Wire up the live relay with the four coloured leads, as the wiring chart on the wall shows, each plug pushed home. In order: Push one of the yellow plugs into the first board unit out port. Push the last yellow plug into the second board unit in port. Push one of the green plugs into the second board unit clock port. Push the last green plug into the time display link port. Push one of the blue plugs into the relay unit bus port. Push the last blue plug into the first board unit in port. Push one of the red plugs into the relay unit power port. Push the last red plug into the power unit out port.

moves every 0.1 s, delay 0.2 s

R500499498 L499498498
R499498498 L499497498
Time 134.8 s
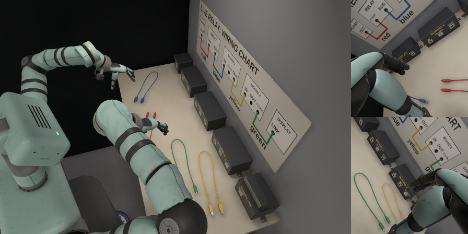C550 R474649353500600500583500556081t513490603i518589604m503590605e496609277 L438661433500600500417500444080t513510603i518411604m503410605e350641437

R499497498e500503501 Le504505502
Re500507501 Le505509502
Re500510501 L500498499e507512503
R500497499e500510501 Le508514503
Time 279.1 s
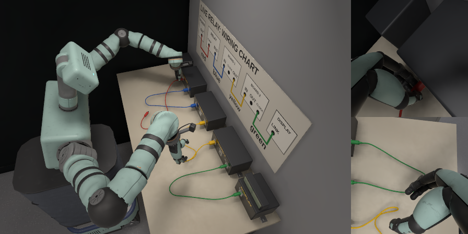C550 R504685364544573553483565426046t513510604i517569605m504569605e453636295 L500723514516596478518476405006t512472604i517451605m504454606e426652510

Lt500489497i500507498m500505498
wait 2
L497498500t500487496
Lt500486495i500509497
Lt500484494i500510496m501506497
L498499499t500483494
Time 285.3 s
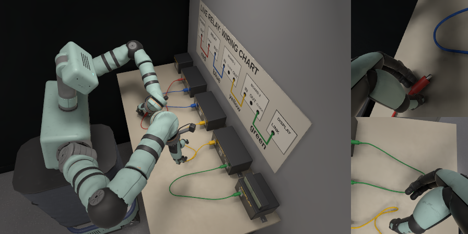C550 R504685364544573553483565426046t513510604i517569605m504569605e453636295 L453730448500600507589504454022t513478604i518443605m503443605e443655488

Lt500495500i500505500
Li500506500m500505500
Lt500494500i500506500m500505500
Lt499499499i500501499m500505500
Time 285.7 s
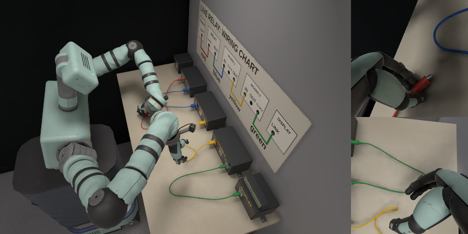C550 R504685363544572553483565426046t513510604i517569605m504569605e453636295 L453730448500600507589504454013t513475605i518450606m503449605e443655488

Li500500499m500505500
Lm500505500
Lt500493499i499505499m500500499
Lt501486497i499509498m500501499
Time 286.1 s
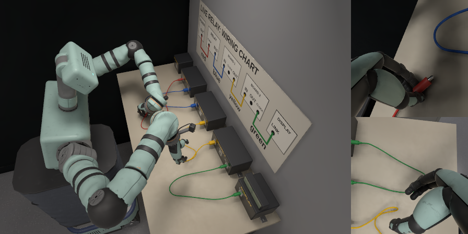C550 R504685363544572553483565426046t513510604i517569605m504569605e453636295 L453730448500600507589504454009t513475605i518451605m503454605e443655488

Lt502480494i499513496m500502498
Lm500504498
Li499513495
Lt501482494
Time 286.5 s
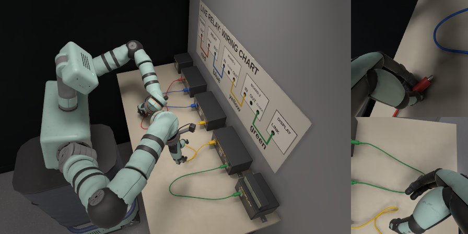C550 R504685363544572553483565426046t513510604i517569605m504569605e453636295 L453730448500600507589504454006t513473605i518452606m503455605e443655488

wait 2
L498488501
L498475501
L498466501
L498462501
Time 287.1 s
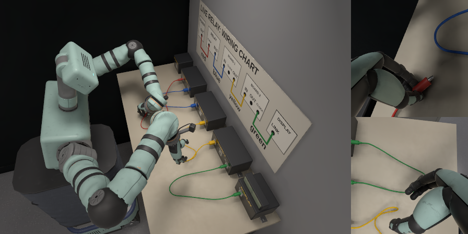C550 R504685364544573553483565426046t513510604i517569605m504569605e453636295 L453728448499600507589504454006t512472605i517453606m503455605e443654488

L499461501
L500461504500501500500
L501465515499504500500
L502472528498507499500
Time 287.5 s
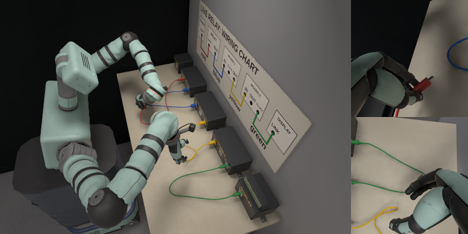C550 R504685364544572553483565426046t513510604i517569605m504569605e453636295 L453713448500600507589504454006t512472605i517453606m503454605e439643489

L503484540497510497500
L505494548497512497500
L506499552497513497500
L506500552497513497500
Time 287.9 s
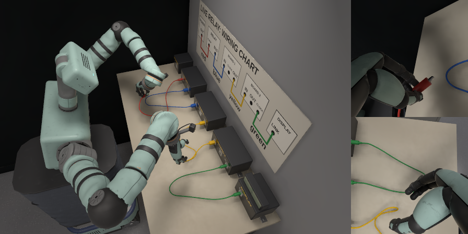C550 R504685363544572553483565426046t513510604i517569605m504569605e453636295 L455701459503600504584500445006t512472605i517453606m503454605e429633495

L505500552497513496500
L505500552497513496500
L506500552497513496500
L506500552497514496500
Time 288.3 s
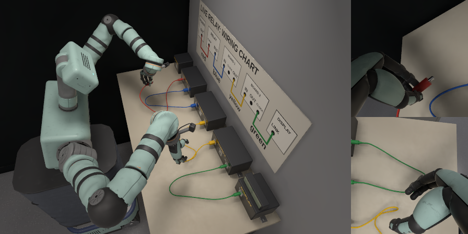C550 R504685364544572553483565426046t513510604i517569605m504569605e453636295 L458701482507600496572492431006t512472605i517453606m503454605e416631506

L506501552497514497500
L506501552497513497500
L506500552497513496500
L506500552497513496500
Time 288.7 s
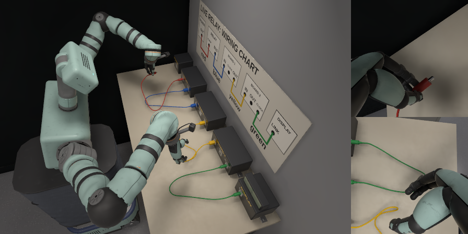C550 R504685364544572553483565426046t513510604i517569605m504569605e453636295 L462701504510599488555484418006t512472605i517453606m503454605e404634516

L506503552497513496500
L506508549497512496500
L506523537498509497500
L506537524499506498500
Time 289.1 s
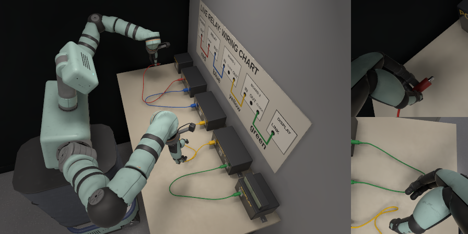C550 R503685364544572553483565426046t513510604i517569605m504569605e453636295 L465702527512597479537476410006t512472605i517453606m503454605e395639522

L506542512500503498500
L506538505
L509524503
L512510503
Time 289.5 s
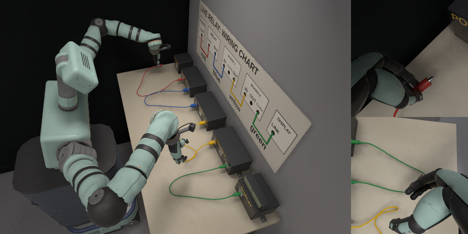C550 R504685364544573553483565425046t513510604i517569605m504569605e453636295 L468716538512596475528473408006t512472605i517453606m503454605e397646524

L508502502
L502499500
hold
hold
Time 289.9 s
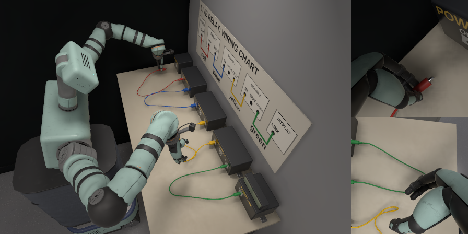C550 R504685364544573553483565425046t513510604i517569605m504569605e453636295 L472723540513596476528473408006t512472605i517453606m503454605e402649524

hold
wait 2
L500498499
hold
hold
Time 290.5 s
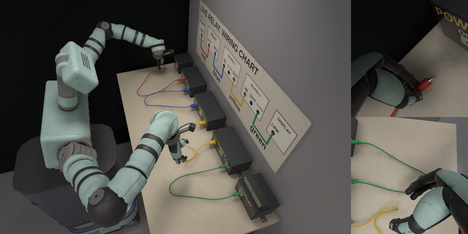C550 R504685364544573553483565425046t513510604i517569605m504569605e453636295 L473723540513596476528473408006t512472605i517453606m503454605e402649524

hold
L507498502500499500500
L516498505500498499500
L519498506501497499500
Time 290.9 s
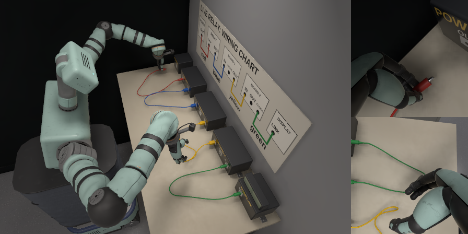C550 R503685364544573553483565425046t513510604i517569605m504569605e453636295 L473723540513596476528473408006t512472605i517453606m503454605e402649524

L519499506501497499500
L519498506501497499500
L517497506
L513498504500499499500
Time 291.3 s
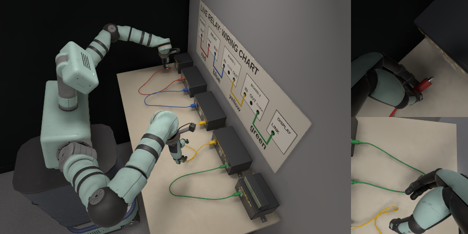C550 R504685364544573553483565425046t513510604i517569605m504569605e453636295 L482723543515596477532473409006t512472605i517453606m503454605e410651521

L508498503
L506498502
L504498501
L502498500
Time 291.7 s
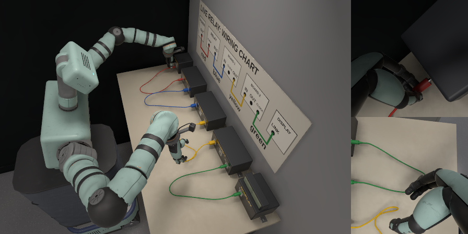C550 R504685364544573553483565425046t513510604i517569605m504569605e453636295 L488723545516596477533473410006t512472605i517453606m503454605e417654518

hold
hold
L502499500
L505499501
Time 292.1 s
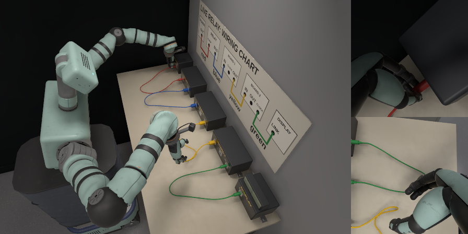C550 R503685364544573553483565426046t513510604i517569605m504569605e453636295 L489723545516596477533473410006t511472604i517453606m503454605e418654517

L506498501
L507498501
L508499501
L508499501501500499500
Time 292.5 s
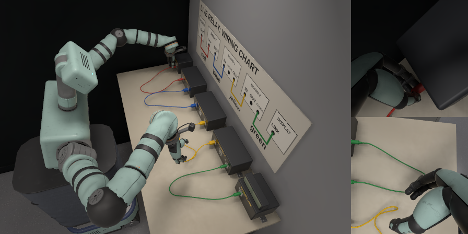C550 R503685364544572553483565425046t513510604i517569605m504569605e453636295 L490723546516596477533473410006t508471604i517453606m503453605e420655516

hold
L504498500
hold
hold
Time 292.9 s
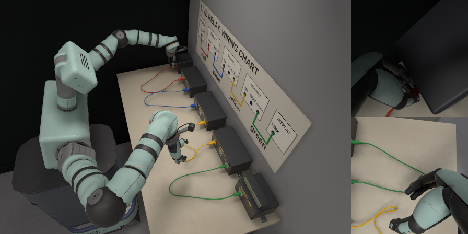C550 R503685364544572553483565426046t513510604i517569605m504569605e453636295 L492723546516596477533473410005t507471604i517453606m502452606e422656515

L502499499
L500499498
L499499498
L498498498
hold
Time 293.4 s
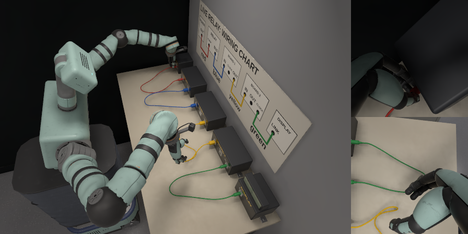C550 R503685364544573553483565425046t513510604i517569605m504569605e453636295 L491723546516596478533473409006t507471604i517453606m502453606e421656515

hold
Lt504487496i500510496m501505498
Lt501496499i500503499m500502499
Lt500501500i500499500m500499500
Lt500501500i499499500m500499500
Lt500502500i499498500m500498500
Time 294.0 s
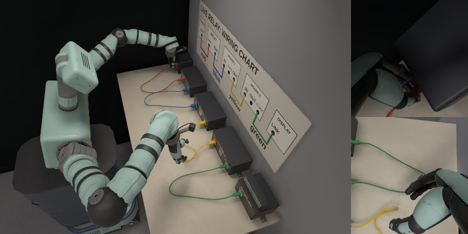C550 R504685364544573553483565425046t513510604i517569605m504569605e453636295 L491723546516596478533473409007t508472604i518452606m503453606e420655516

Lt500502500i499498500m500498500
Lt501505500i500493499m500493499
Lt503507500i500491499m500489499
Lt504504500i500493499m501492499
Li500497500m501497500
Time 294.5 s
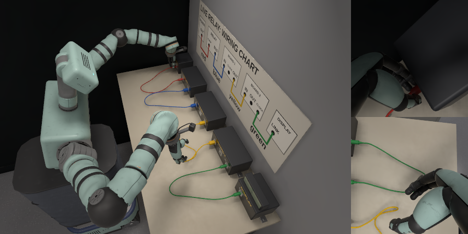C550 R504685364544573553483565425046t513510604i517569605m504569605e453636295 L491723546516596478533473409016t508476604i517447606m503447605e420655516

hold
Lt501500500
L498497500
L495489501
L491480501
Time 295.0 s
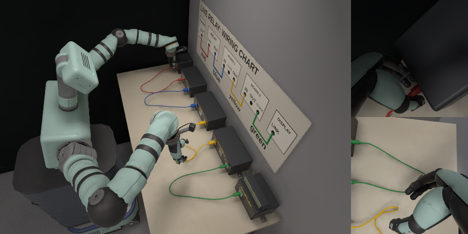C550 R504685364544573553483565426046t513510604i517569605m504569605e453636295 L491723546516596478533473409024t512479604i517442605m504442605e420655516

L484471498
L478465496
L473463493e476476504
L469463491
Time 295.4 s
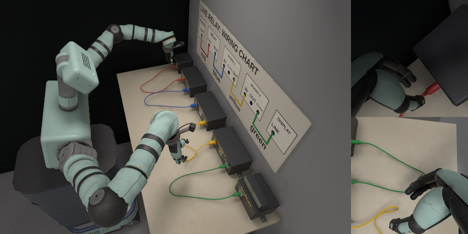C550 R504685364544573553483565425046t513510604i517569605m504569605e453636295 L486714546517596478533473409024t512479604i517442605m504442605e415650518

L465466489499500501500
L464469488e466491508
L465470489e467497508
L467473490e470499506
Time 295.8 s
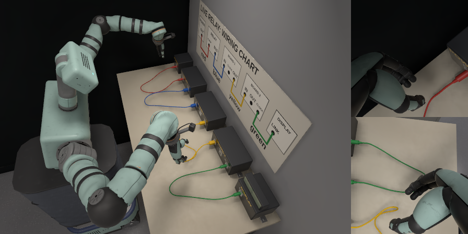C550 R504685364544573553483565426046t513510604i517569605m504569605e453636295 L473699542517596478533473409024t512479604i517442605m504442605e400640521

L474480492e480503505
L482486494
L490492496
hold
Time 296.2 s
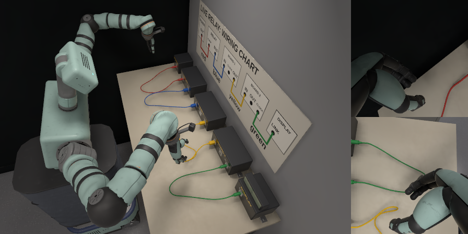C550 R503685364544573553483565426046t513510604i517569605m504569605e453636295 L460689538517596478533473409024t512479604i517442605m504442605e386640524

hold
hold
hold
hold
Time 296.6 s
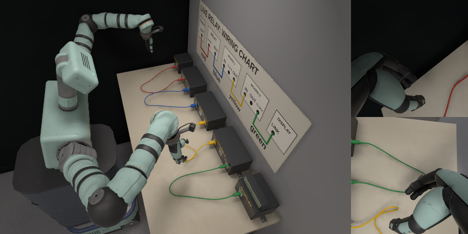C550 R504685364544573553483565425046t513510604i517569605m504569605e453636295 L459688538516596477533473409024t512479604i517442605m504442605e384640525

hold
hold
hold
L499498500
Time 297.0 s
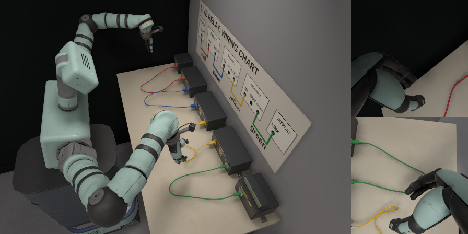C550 R504685364544573553483565425046t513510604i517569605m504569605e453636295 L459688538516596477533473409024t512479604i517442605m504442605e384640525

hold
hold
hold
hold
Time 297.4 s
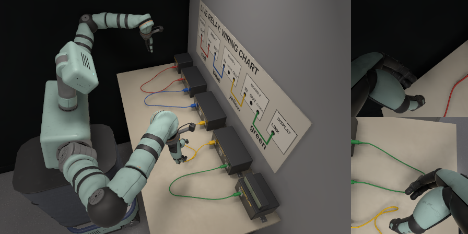C550 R504685364544573553483565425046t513510604i517569605m504569605e453636295 L459688538516596477533473409024t512479604i517442605m504442605e384640525

done
